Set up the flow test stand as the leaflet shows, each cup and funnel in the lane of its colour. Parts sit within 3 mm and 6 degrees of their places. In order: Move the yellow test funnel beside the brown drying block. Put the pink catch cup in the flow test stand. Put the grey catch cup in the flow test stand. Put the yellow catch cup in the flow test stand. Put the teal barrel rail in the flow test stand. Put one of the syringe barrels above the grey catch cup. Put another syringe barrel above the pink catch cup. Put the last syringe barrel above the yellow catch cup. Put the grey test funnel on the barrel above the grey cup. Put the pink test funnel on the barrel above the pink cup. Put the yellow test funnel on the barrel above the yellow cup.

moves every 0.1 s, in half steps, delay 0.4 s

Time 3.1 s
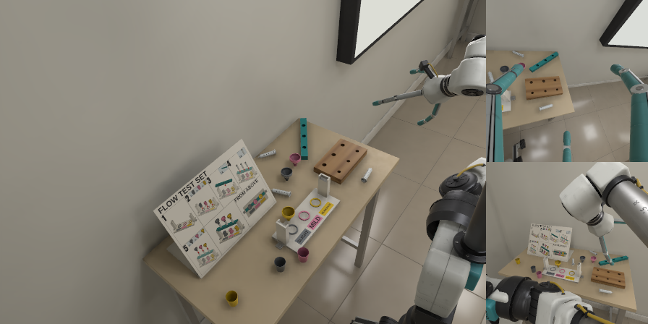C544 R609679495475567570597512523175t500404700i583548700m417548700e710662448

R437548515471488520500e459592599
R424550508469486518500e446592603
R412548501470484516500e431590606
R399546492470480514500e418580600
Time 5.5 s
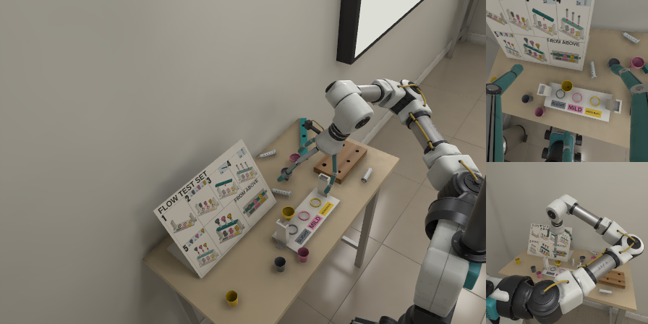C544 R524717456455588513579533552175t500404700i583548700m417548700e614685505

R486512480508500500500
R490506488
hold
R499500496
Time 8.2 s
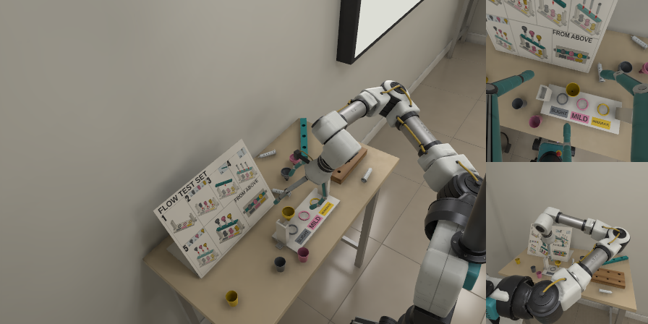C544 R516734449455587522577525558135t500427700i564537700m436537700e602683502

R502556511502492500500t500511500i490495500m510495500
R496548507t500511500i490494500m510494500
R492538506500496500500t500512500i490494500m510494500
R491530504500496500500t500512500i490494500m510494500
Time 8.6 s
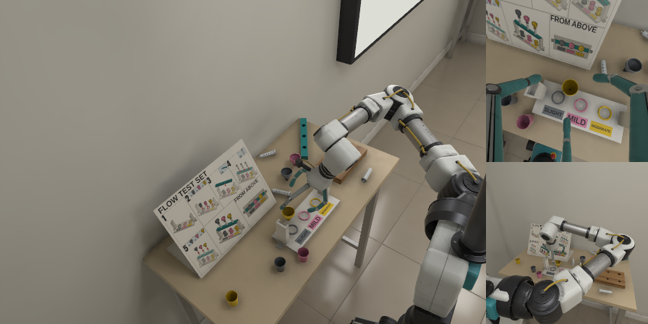C544 R518746452454587519573525563106t500442700i552530700m448530700e608689505

R491520504t500503499i496498499m504498499
R496512501t500513498i484491497m516491497
Rt500502500i497498500m503498500
Rt500508499i491495499m509495499
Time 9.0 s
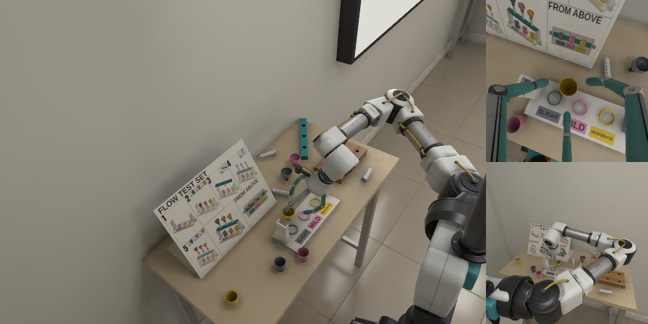C544 R517754454453587518571525566076t500457700i539522700m461522700e610695506

Rt500496501i505503501m495503501
hold
hold
R490518500
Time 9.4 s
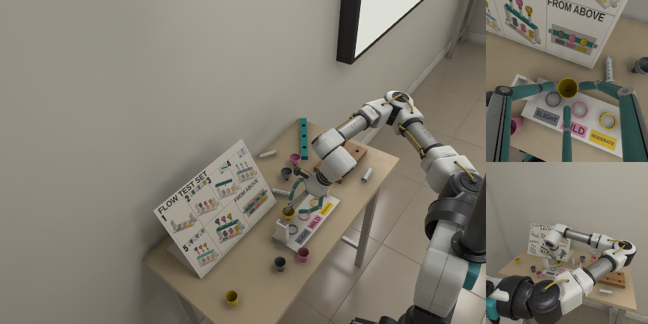C544 R516756454453587517571525566054t500466699i529517699m471517699e610696506

R481538504
R474550506
R474548506
R481536504
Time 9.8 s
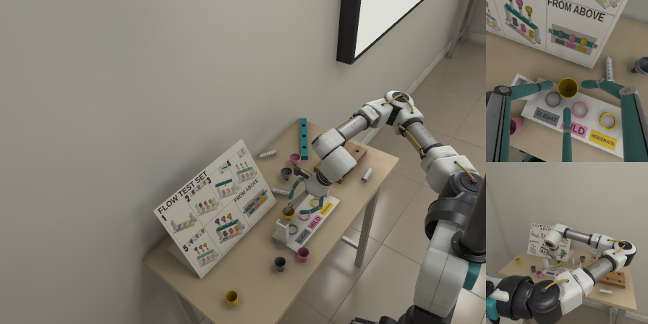C544 R516756454453587517570525566061t500464700i532519699m468519699e610696506

R485526501
hold
hold
R498500498
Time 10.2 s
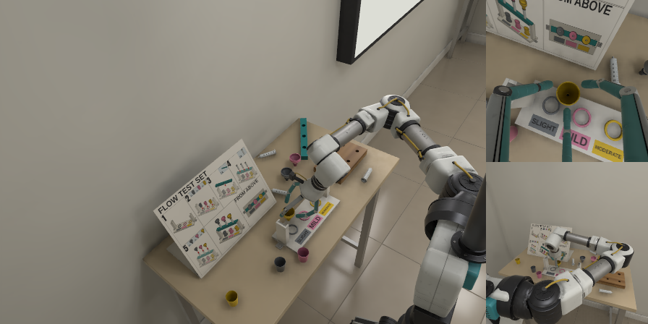C544 R512764456453587517571525566061t500464700i532519699m468519699e608700506

hold
hold
Rt500505500i496498500m504498500
hold
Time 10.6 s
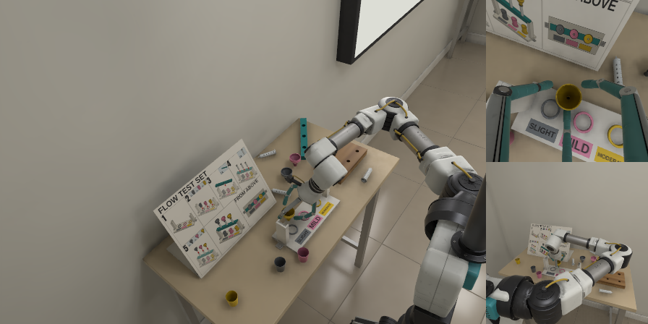C544 R511766456453587517570525566061t500464700i532519699m468519699e607702506

Rt500505500i496498500m504498500
Rt500505500i496498500m504498500
Rt500505500i496498500m504498500
Rt500505500i496498500m504498500
Rt500505500i497498500m503498500
Rt500502500i499499500m502499500
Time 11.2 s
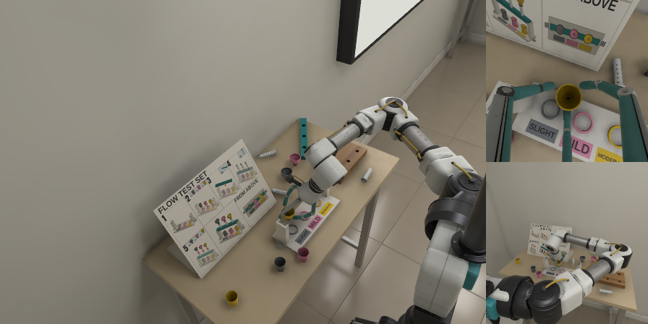C544 R511767456453587517570525566052t500469700i528517699m472517699e607702506

R500494498t500501499
R500488498i498499499e508490502
R500472498
R501452496
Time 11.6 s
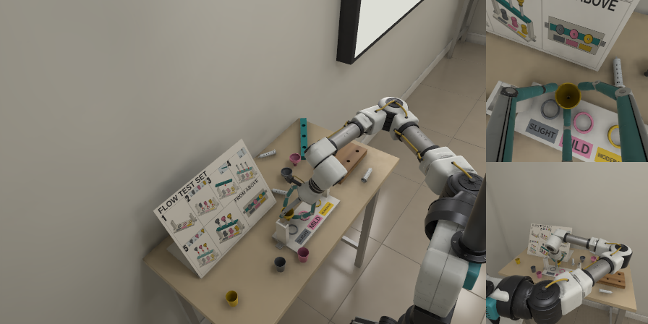C544 R511767456453587517571525566044t500474700i525515699m475515699e607702506

R501426496
R501398496
R509378506498504500500
R525366518498510498500
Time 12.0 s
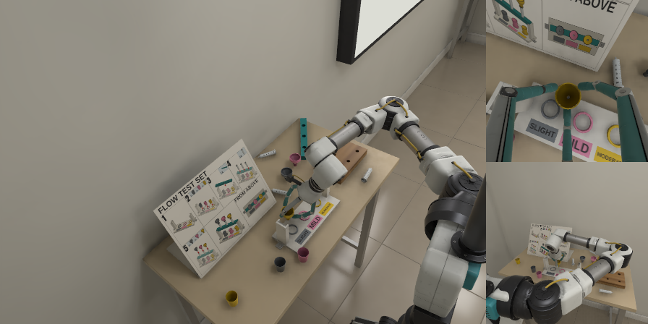C544 R511765456453587517570525566044t500474699i525515699m475515700e608701506

R550378542497516495500
R577404568497520495500e592466510
R599438590497522495500t500501500e622490513
R612464603497526495500e641506511
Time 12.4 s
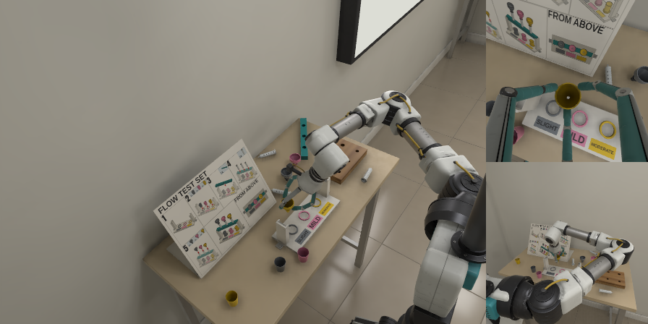C544 R511751456453587517571525566044t500474699i525515699m475515700e608694505

R617482608497528495500e644522506
R615494608497530495500i499499500e644526497
R615500608497530493500e641530491
R618508606497532493500e637530482
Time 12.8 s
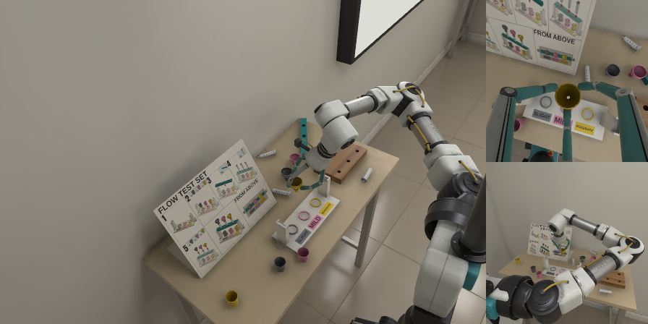C544 R521734466457588520578525558044t500474699i525515699m475515700e620688507

R618516606499530494500i498499500
R616524606499530496500
R604542595501526496500
R583568576500524498500
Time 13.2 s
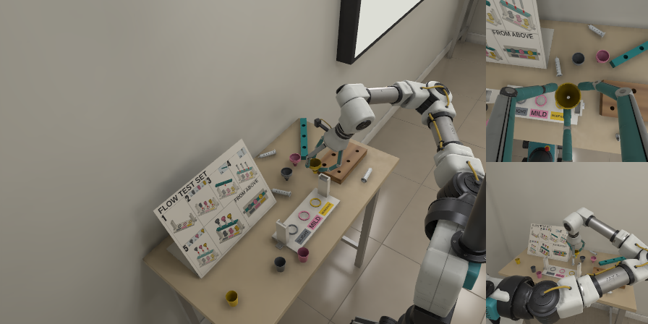C544 R541733485462589525586524545045t500473699i525515699m475515700e643692507

R555588549500520498500
R529596525500514498500
R512586509
R502570498502504498500
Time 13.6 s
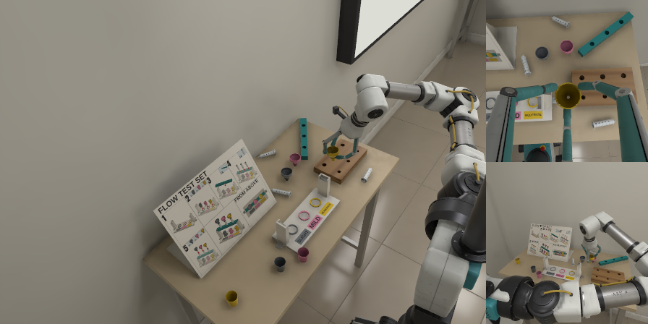C544 R560737503469590529593522529044t500473699i525515699m475515700e664697502

R501546496
hold
R501508496500500500500
hold
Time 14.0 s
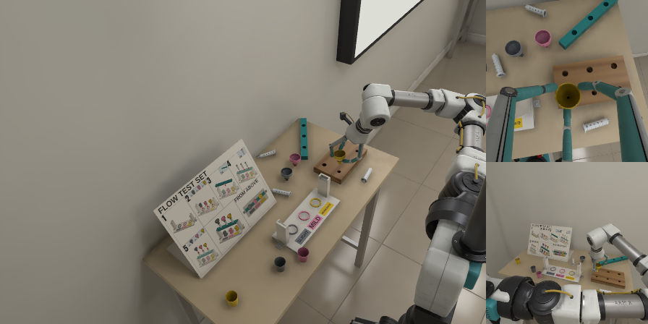C544 R567752510473591532595521521044t500473699i525515699m475515700e673702499

hold
hold
R498508502494500499500
R497518503490500498500
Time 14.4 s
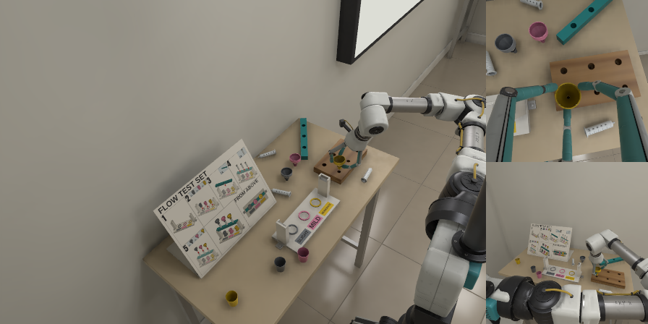C544 R567758510473591533596521520044t500473699i525515699m475515700e673702499

R497522503
R498520502
R500512500m502498499
R500508498503500503500
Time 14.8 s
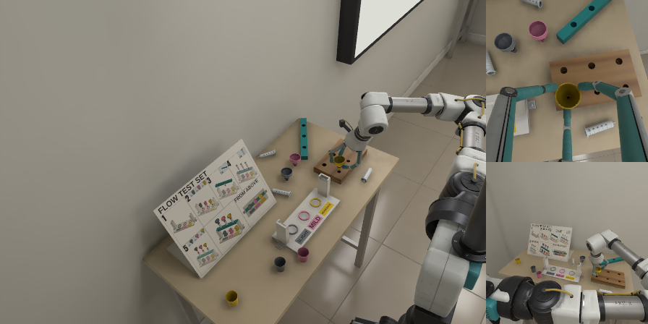C544 R567759510474591531596521520044t500473699i525515699m475515700e673703499

R504506493512502509500
R509508486519500517500
R512512484519500517500m502499500
R509514486515500514500
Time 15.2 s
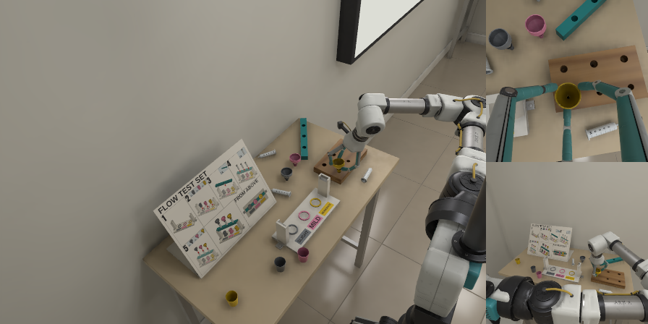C544 R567762511474592529596521519044t500473699i525515699m475515699e673703499

R504512491
hold
R501500496
hold
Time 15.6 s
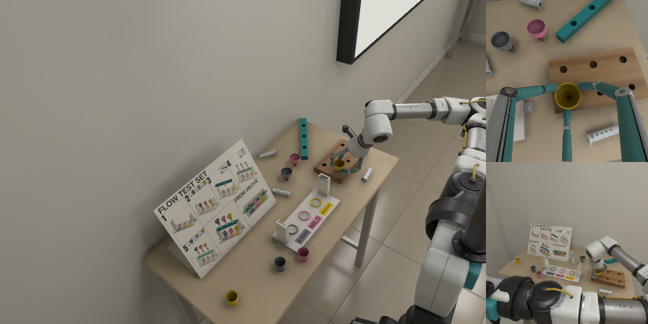C544 R568764510467587537594526521044t500473699i525515699m475515699e678704496

hold
Rt500501500m501499500
R500498498i499500500m501500500
Rt500499500i501500500m499500500
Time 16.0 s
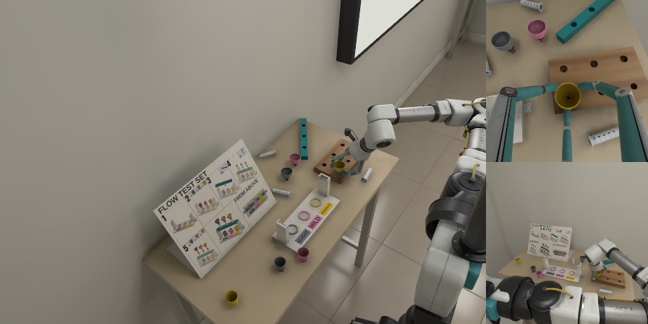C544 R568765510466585539594528522044t500473699i525515699m475515699e680704495

R501496496t500498500i501501500m499501500
Rt500497500i502501500m498501500
R503490495t500497500i503502500m498501500
R508480490t500493500i505503500m495503500
R516462483i504502500m496502500
R520434476
R517408471
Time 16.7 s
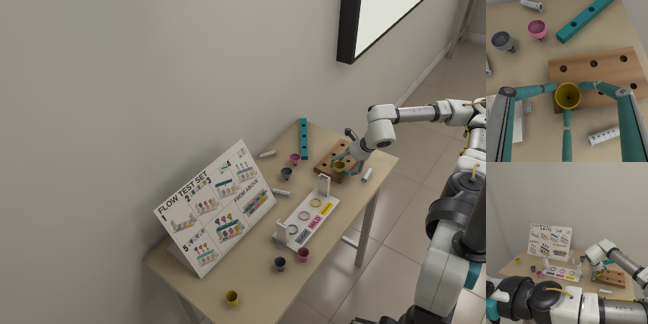C544 R568765510466586539594528522049t500471700i527516699m473516700e680704495

R491394457500494500500
R460398440498490498500
R429426414497484497500e398472551
R410454392497482495500
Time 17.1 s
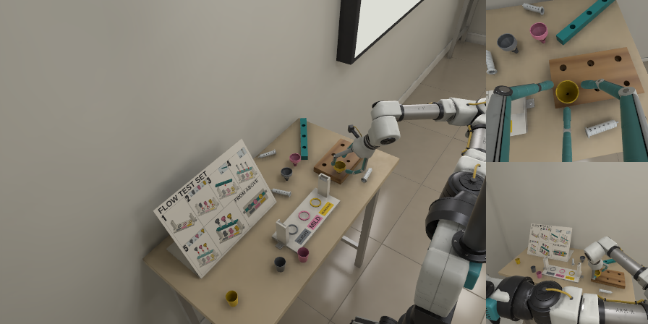C544 R570758507466585539594528522059t500464699i531518699m469518700e682703494

R401480375497480495500
R401492367497478497500e349462544
R405500364495476497500e352464530
R413504359495474497500e356464521
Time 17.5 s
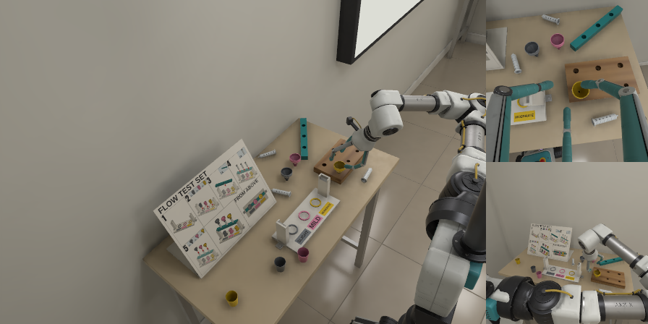C544 R564744497464586536592527527059t500464699i531518699m469518700e673701499

R422506355495472497500
R427508352494470499500
R433510350496470499500
R438512347496472499500e351482479
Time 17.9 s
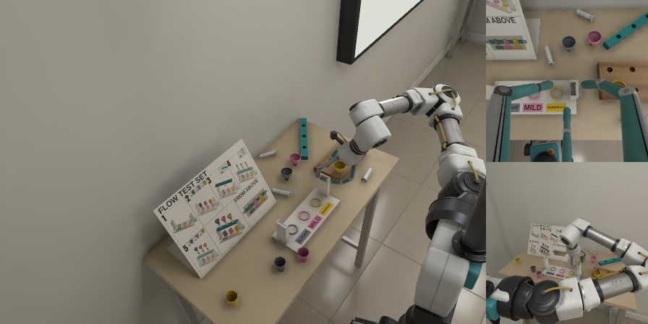C544 R548743476462588530589526537059t500464699i531518699m469518700e647695507

R443514344496474499500e349482468
R447516343496476501500e352484457
R453520346496478501500e355492445
R458526359496480501500e371498442
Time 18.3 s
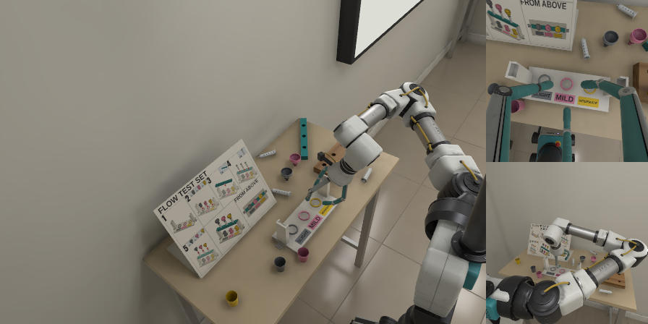C544 R535745452459589521582526551059t500464699i531518699m469518700e621690507

R468546396498484502500
R480564436498488502500
R490568471498492502500
R494556488
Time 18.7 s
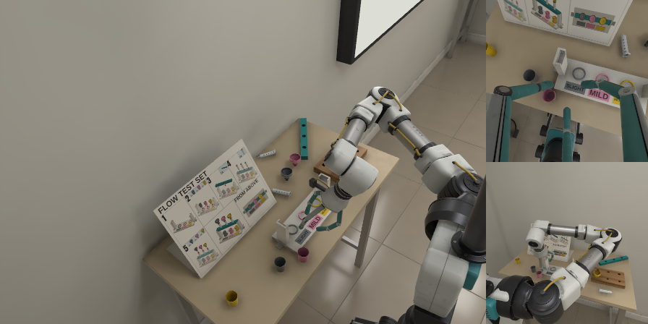C544 R526748427457589514575527561059t500464699i531518699m469518700e594686499

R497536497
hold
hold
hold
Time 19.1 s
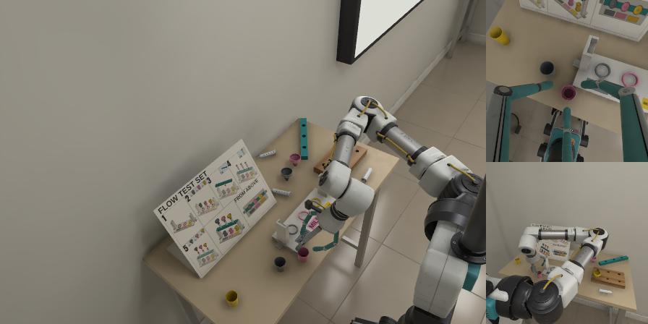C544 R523757416456589510571527565059t500464699i531518699m469518700e580690493

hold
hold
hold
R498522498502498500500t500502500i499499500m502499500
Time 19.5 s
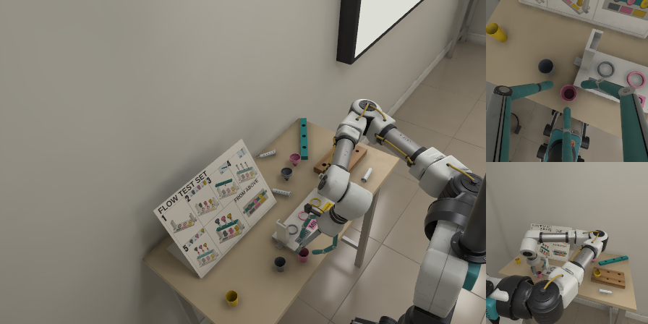C544 R522761416456589509570528565059t500464699i531518699m469518700e580693493

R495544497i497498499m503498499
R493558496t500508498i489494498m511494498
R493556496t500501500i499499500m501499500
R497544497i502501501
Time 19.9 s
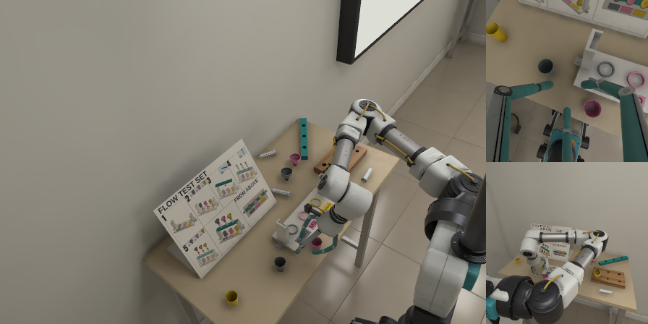C544 R522761416456589509570528565059t500464699i531518699m469518700e580693493

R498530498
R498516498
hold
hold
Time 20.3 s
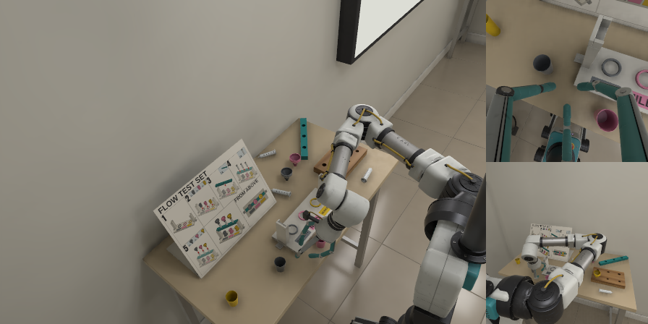C544 R521770416456589510570528566048t500469699i526515699m474515699e579698493

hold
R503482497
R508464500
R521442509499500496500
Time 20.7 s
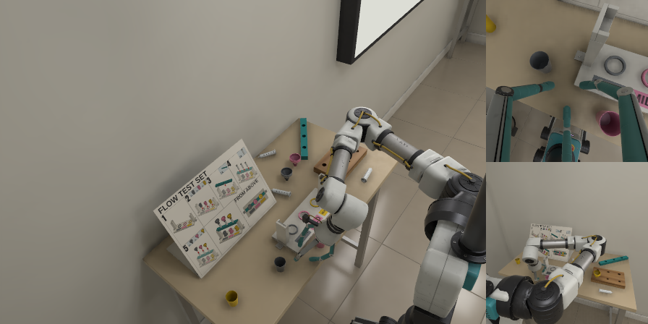C544 R521773416455589510570528566053t500467699i529517699m472516699e578700493

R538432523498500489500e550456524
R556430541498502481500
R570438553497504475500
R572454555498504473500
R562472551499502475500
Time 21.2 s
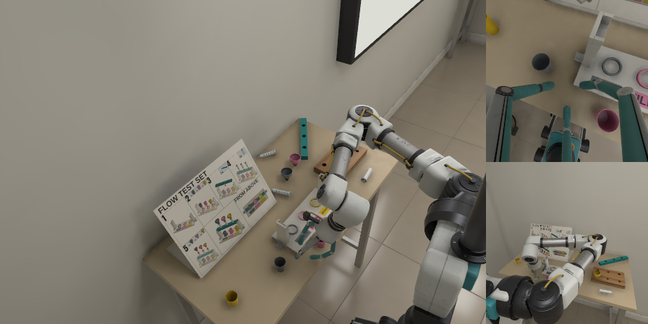C544 R522769416456589510570528566053t500467699i529517699m472516699e580698494

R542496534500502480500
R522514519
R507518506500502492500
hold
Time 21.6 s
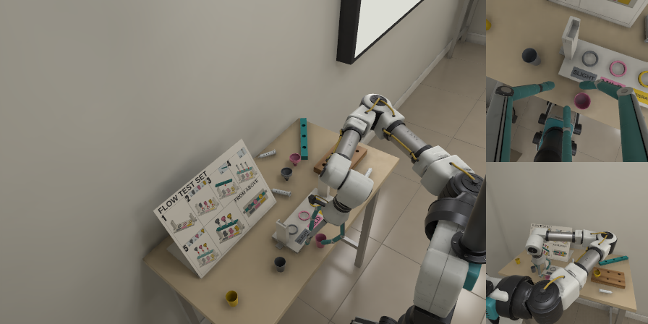C544 R532759424466594509574520565053t500467699i529517699m472516699e591692499

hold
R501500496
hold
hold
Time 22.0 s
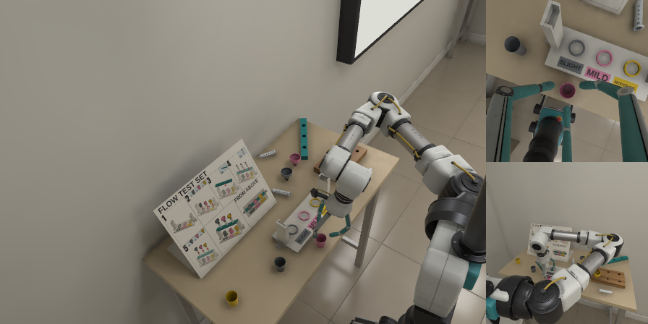C544 R538760429475596509576514564053t500467699i529517699m472516699e596693501

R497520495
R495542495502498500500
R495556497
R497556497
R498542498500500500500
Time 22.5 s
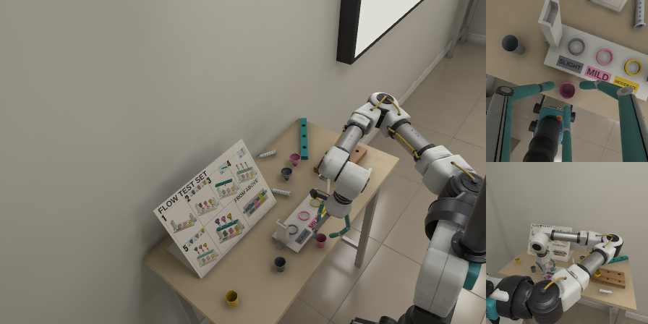C544 R538761429476597509576513564053t500467699i529517699m472516699e596693501

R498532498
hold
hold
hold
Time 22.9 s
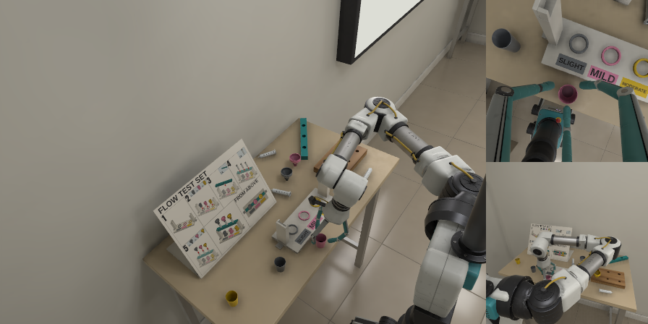C544 R537769429476597509575513564053t500467699i529517699m472516699e594698501

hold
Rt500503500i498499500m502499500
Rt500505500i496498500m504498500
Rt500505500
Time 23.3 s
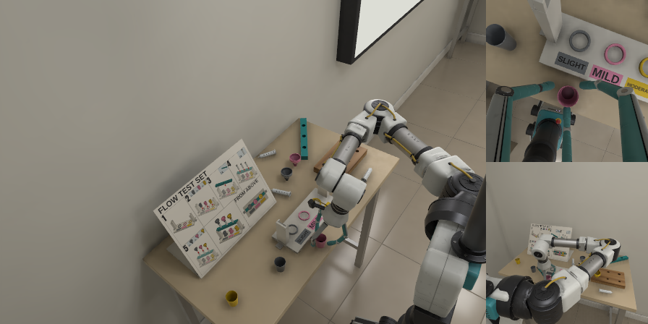C544 R537772429476597509576513564053t500467699i529517699m472516699e594700501

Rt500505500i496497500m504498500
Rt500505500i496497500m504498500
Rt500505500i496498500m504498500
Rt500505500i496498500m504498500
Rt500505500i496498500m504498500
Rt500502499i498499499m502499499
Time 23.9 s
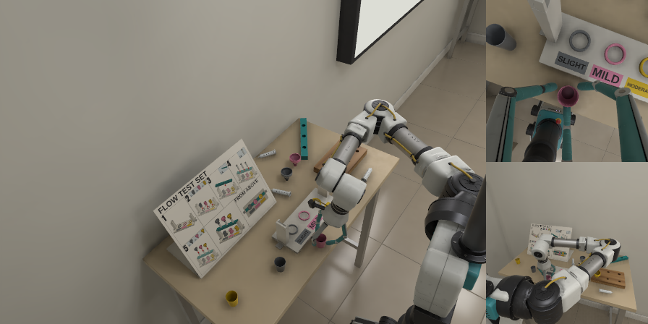C544 R537772429476597509576513564043t500473699i524514699m476514699e594700501

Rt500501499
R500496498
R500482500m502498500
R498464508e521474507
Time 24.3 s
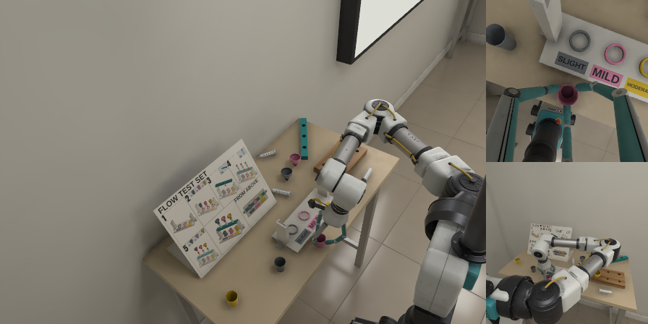C544 R537772429476597509576513564035t500478700i521512700m479512700e594700501

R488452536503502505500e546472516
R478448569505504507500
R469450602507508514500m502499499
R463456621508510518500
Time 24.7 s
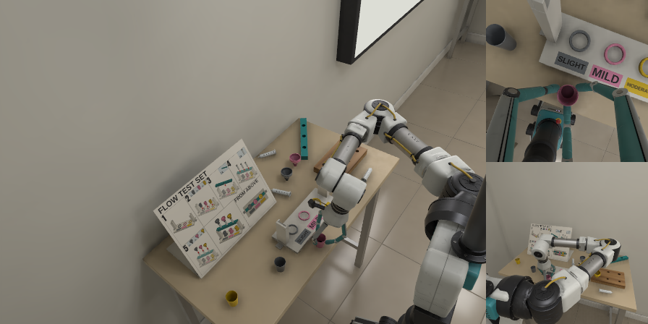C544 R537772429476597509576513564035t500478699i521512699m479512699e595700501

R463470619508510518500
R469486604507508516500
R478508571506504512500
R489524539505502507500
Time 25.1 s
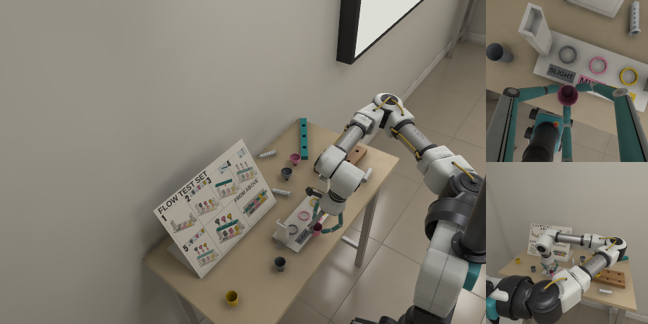C544 R534764439473596511576514563035t500478699i521512699m479512700e603696504

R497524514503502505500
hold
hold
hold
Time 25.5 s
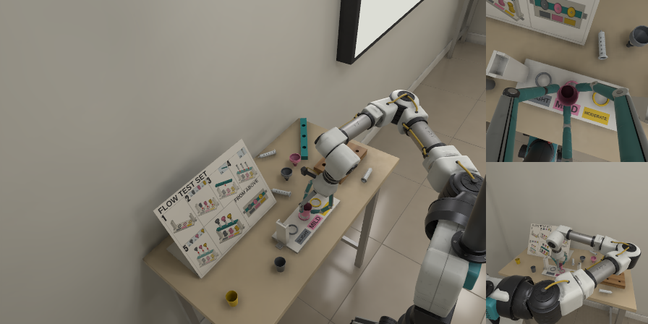C544 R528761457465592516578519560035t500478699i521512699m479512699e616697507

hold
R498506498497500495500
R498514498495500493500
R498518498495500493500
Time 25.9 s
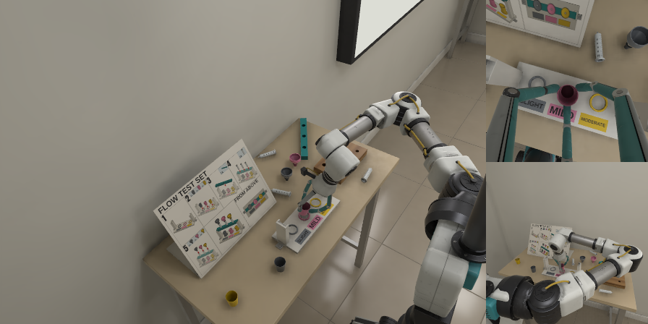C544 R527764459463591517578520560035t500478699i521512699m479512699e618699508

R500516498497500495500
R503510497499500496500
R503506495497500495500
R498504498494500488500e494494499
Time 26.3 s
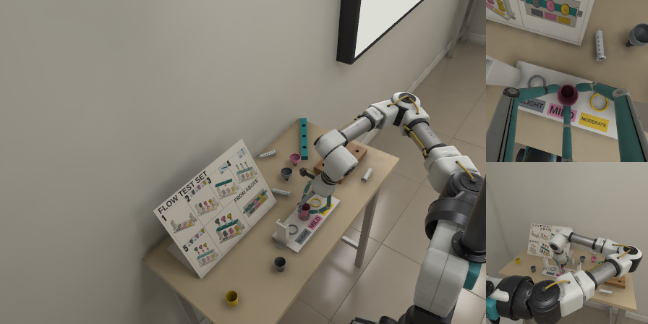C544 R527766459465592516578519559035t500478699i521512699m479512699e618699508

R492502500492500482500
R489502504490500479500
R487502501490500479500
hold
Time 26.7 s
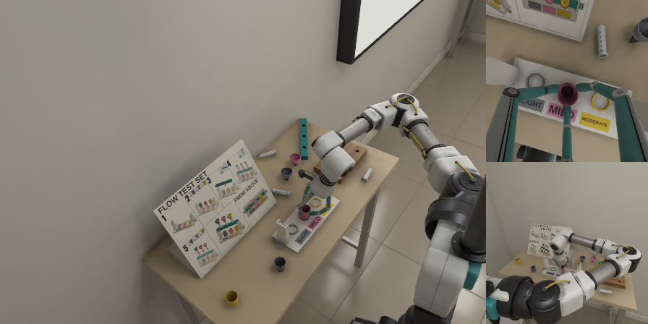C544 R528768459468594514579518559035t500478699i521512699m479512699e617701507

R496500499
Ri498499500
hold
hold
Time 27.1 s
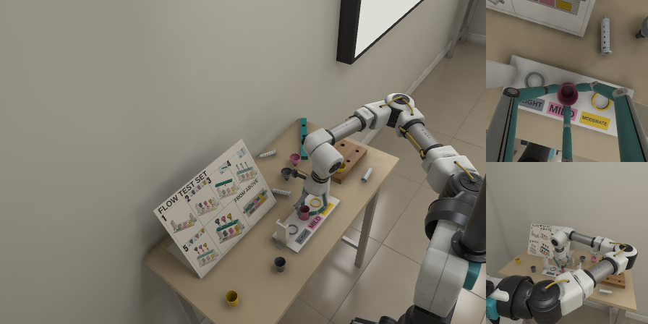C544 R527769459479597509580512558035t500478699i521512699m479512699e613700507

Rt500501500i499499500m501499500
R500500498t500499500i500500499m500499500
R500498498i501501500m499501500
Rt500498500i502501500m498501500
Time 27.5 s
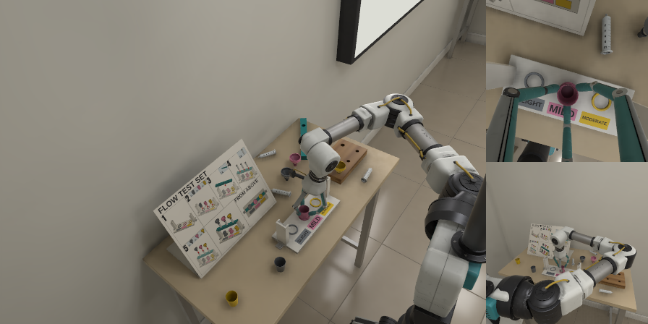C544 R527769459480598508581511558035t500478699i521512699m479512699e611700507

R501494496t500498500i502501500m498502500
R501490496t500493500i505503500m495503500
R501476496t500492500i505503500m495503500
R500460498m496502500
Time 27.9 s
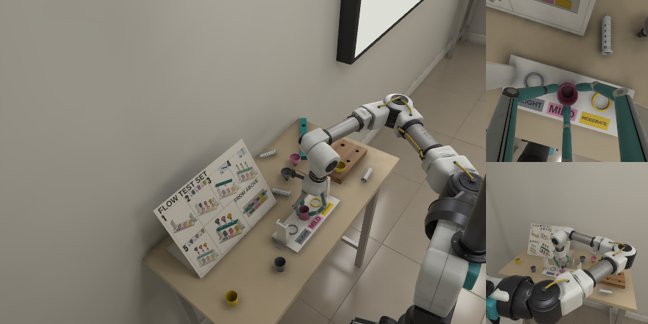C544 R527769460480598508581511558037t500477699i522513699m478513699e612700507

R498430498
R497406495500498500500
R491388477502494502500
R482386453503488507500
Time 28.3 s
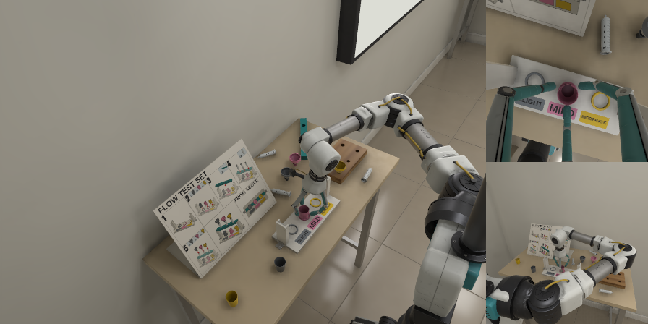C544 R527768459480598508581512558050t500469699i527516699m473516699e612699507

R465412416506480512500
R453446383507474514500e420462472
R443480362509470516500e402468462
R439498353508468518500
